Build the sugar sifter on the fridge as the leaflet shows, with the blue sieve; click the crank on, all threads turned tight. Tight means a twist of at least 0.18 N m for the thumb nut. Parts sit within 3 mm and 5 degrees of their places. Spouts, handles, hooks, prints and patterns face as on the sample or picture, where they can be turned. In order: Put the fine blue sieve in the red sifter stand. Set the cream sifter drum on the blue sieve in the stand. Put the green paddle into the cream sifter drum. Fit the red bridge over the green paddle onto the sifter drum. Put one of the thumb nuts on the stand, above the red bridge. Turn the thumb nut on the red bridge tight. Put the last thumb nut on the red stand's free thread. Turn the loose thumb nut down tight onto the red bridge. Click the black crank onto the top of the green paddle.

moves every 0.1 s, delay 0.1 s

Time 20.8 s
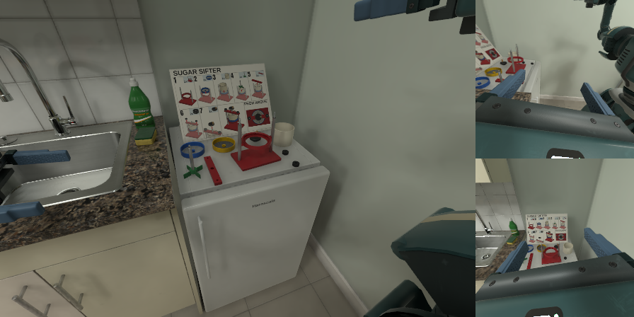C535 R550498339473514595593479530110e621536267 L422557317595510529528510405110e386590239 E472535

hold
R500498500 L500498500
R500493500e500493500 L500493500e500493500
R500486500e500485499 L500485500e500485500
R500479500e500479501 L500479500e500480500
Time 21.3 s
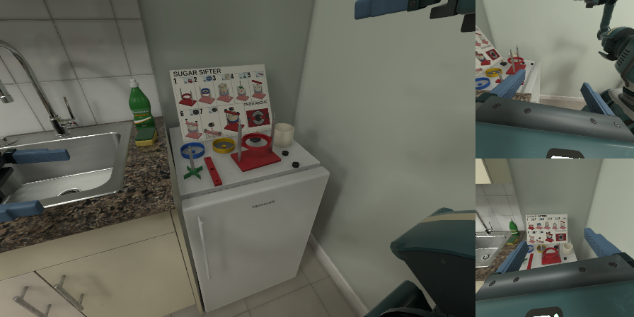C535 R550497339473514595593479530110e621536267 L422557317595510529528510405110e386590239 E472535

R500474500e499476504 L500475500e499477501
R500475500e499477503 L500475500e499477501
R500479500e500479500 L500479500e500479500
R500481500e500480499 L500481500e500480499
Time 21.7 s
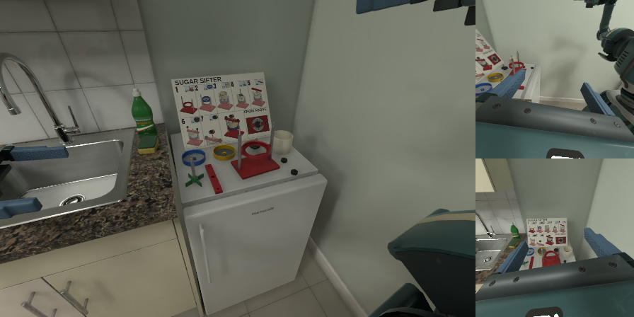C535 R550496339473514595593479530110e621535268 L422555317595510529528510405110e386589240 E472535

R500480500e500479500 L500480500e500480500
R500480500e500480500 L500480500e500480500
R500480500e500480500 L500480500e500480500
R500481500e500480500 L500481500e500480500
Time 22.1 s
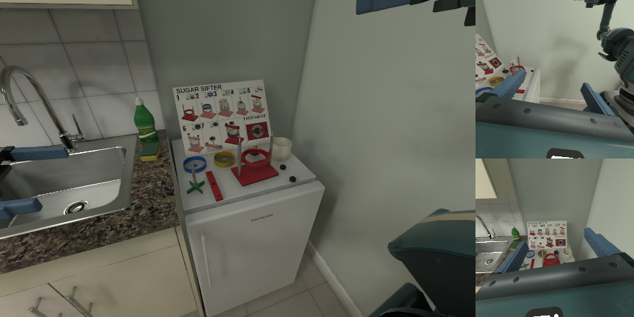C535 R550496339473514595593479530110e621536268 L422555317595510529528510405110e386590240 E472535

R500480500e500480500 L500480500e500480500
R500482500e500481499 L500482500e501481499
R500487500e501484496 L500487500e501484498
Re501491496 L500494500e501491498
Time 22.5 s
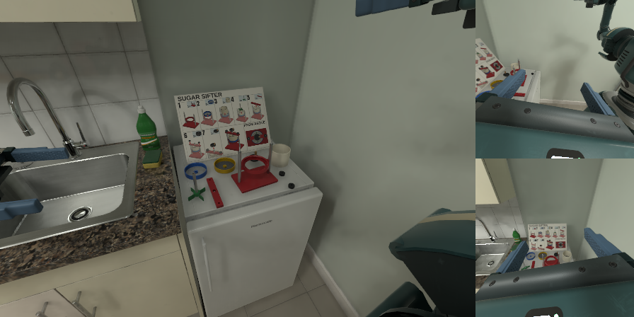C535 R550497339473514595593479530110e621536267 L422557317595510529528510405110e386590239 E472535

hold
hold
hold
R500499500
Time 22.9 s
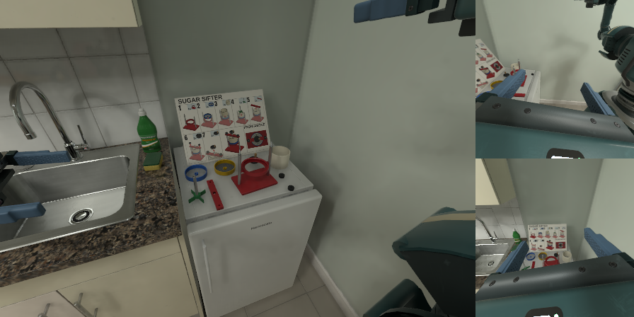C535 R550498339473514595593479530110e622536267 L422558317595510529528510405110e386590239 E472535

hold
R500499501
R499496503501500502500
R499492505503499504500
R499488508504499507500
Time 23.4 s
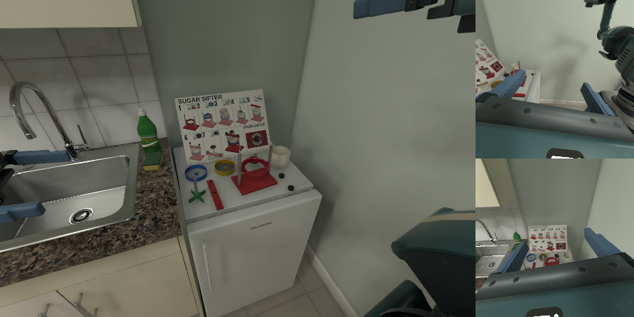C535 R550496341472511595594481530110e622536268 L422557317595510529528510405110e386590239 E472535

R499485511506499509500
R498481513507498510500
R498478514508497512500
R498476516510497514500
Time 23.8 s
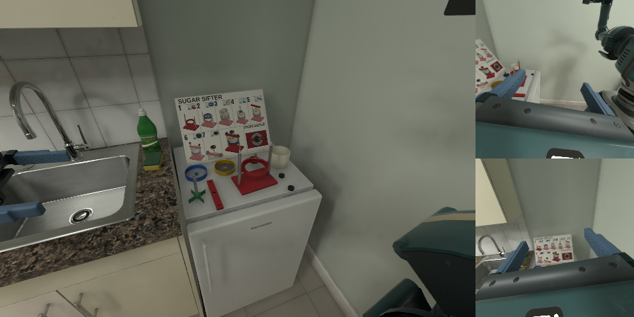C535 R549488346469497595595492531110e621537273 L422557317595510529528510405110e386590239 E472535

R497474517511496514500e498502512
R495473517511494514500e497501514
R493474517512492514500
R491475516513491514500
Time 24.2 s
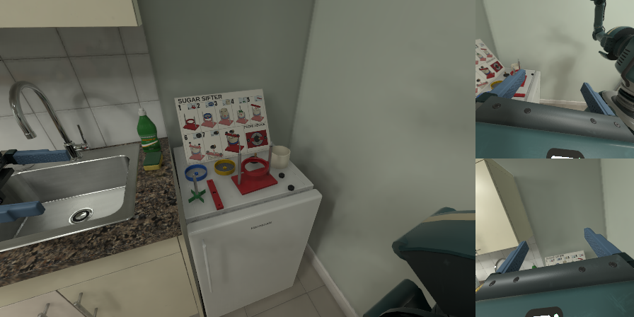C535 R547477354464474589592507539110e620539279 L422557317595510529528510405110e386590239 E472535

R488478515513489512500
R484482513512487509500
R479488512511485507500
R473495510511484504500
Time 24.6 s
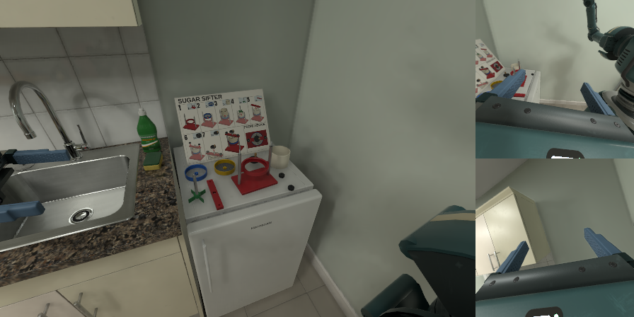C535 R540469360453452574581511558110e617541289 L422557317595510529528510405110e386590239 E472535

R466503509509482501500
R460512507507481497500
R456522506505480492500
R452533505503479488500
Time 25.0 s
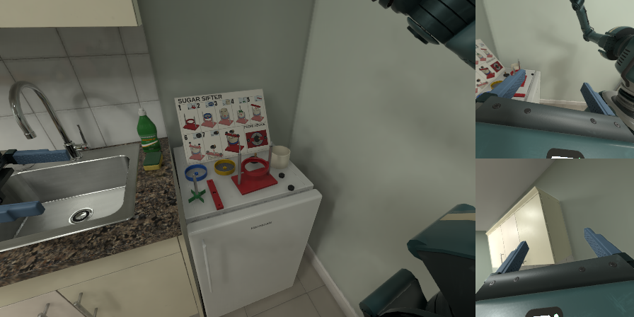C535 R523474364432448552561500579110e613542299 L422557317595510529528510405110e386590239 E472535

R450545504500480485500
R450556503497481481500
R452566502494482476500
R457576503492484473500e485503521
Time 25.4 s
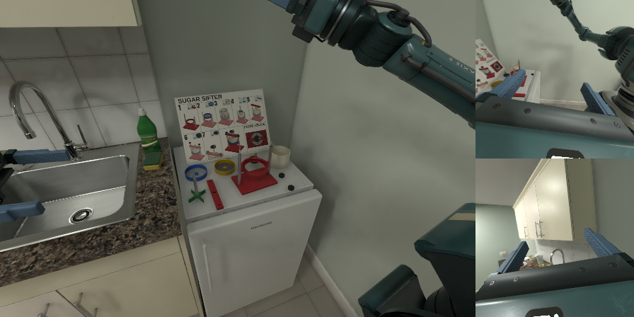C535 R501498366408473530533491594110e607543308 L422557317595510529528510405110e386590239 E472535

R464583504490487471500
R472587505488490469500 L500500500
R481586504489493469500
R490585505489496468500
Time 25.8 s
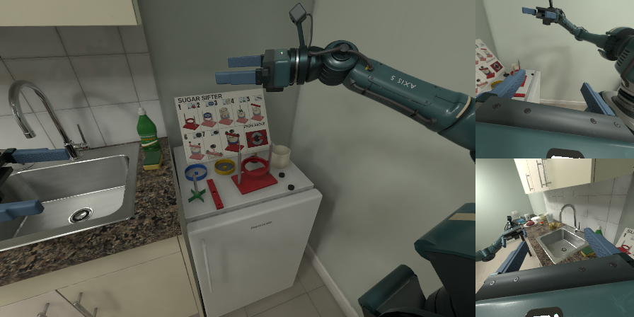C535 R488536367403520514514498599110e600543317 L422556317595510529528510405110e386589239 E472535

R500581507489499468500
R508575508491502469500
R514569508492504470500
R518560509493505472500
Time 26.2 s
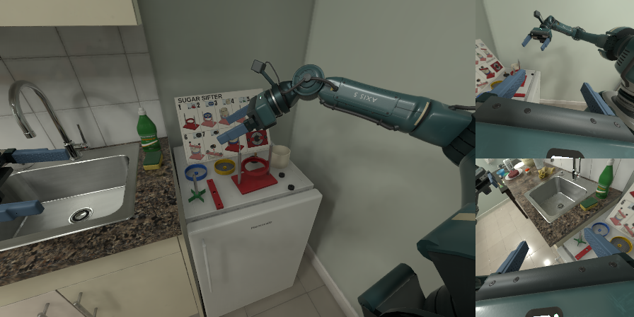C535 R491570370423564509517507598110e594543322 L422556317595510529528510405110e386589239 E472535

R521551510495506474500
R522543509497507477500
R521534508498507480500
R520527508499506483500
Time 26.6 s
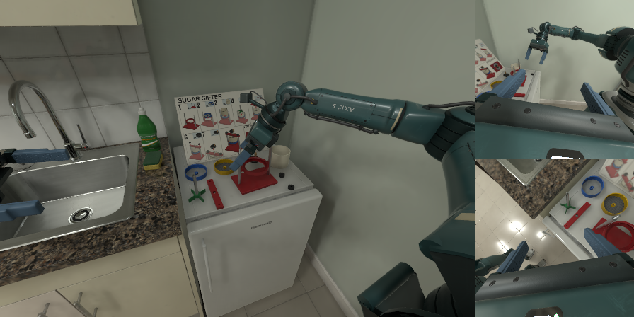C535 R500589374451587510528505596110e589543326 L422557317595510529528510405110e386590239 E472535

R517520507500505486500
R513514505500504490500
R508509503500502493500
R504504502500501496500
